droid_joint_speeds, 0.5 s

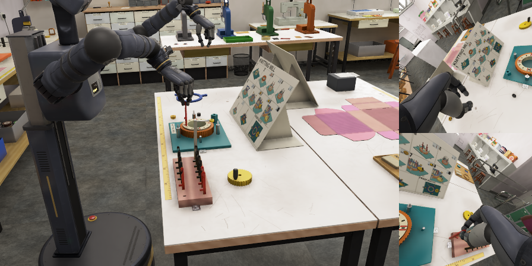R joints 125 36 -110 125 74 -88 108, 485 -137 211, 7 -4 -100, 93 -36 8, 0, tips 15 40 124, 16 54 125, 7 45 65, -10 41 58, -22 41 52. L joints 103 68 -71 89 96 -84 -1, 546 376 317, 0 0 -100, -91 42 0, 5, tips 16 -32 124, 16 -61 125, 6 -44 74, -9 -40 65, -21 -39 59. Torso joints 630. Base. Camera 597 -1322 629, -5 91 -41, 100 4 -3

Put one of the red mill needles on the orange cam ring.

[-0.26, -0.49, 0.07, -0.36, -0.23, 0.45, -0.39, 1.00, 0.000, 0.000, 0.000, 0.000, 0.000, 0.000, 0.000, 0.000, 0.000, 0.000, 0.000, 0.000, 0.000, 0.000, 0.000, 0.00, 0.00, 0.00, 0.00, 0.00, 0.00, 0.00, 0.95, 0.000, 0.000, 0.000, 0.000, 0.000, 0.000, 0.000, 0.000, 0.000, 0.000, 0.000, 0.000, 0.000, 0.000, 0.000, 0.001, 0.000, 0.000, 0.000]
